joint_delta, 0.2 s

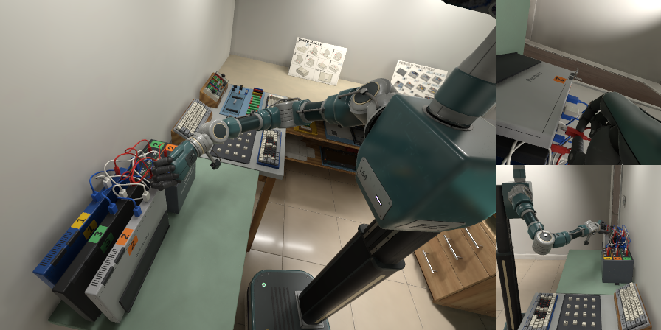R joints 30 49 -43 104 95 -20 -112, 609 -85 245, 92 22 -34, -18 97 14, 0, tips 17 35 106, 19 55 108, 7 45 63, -10 43 56, -22 42 51. Torso joints 793. Base. Camera 440 329 716, -14 -72 -68, -99 4 16

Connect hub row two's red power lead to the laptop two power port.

R494498503497506500489499t501510495i502490495m500500500r500500500l501499501 B500500500
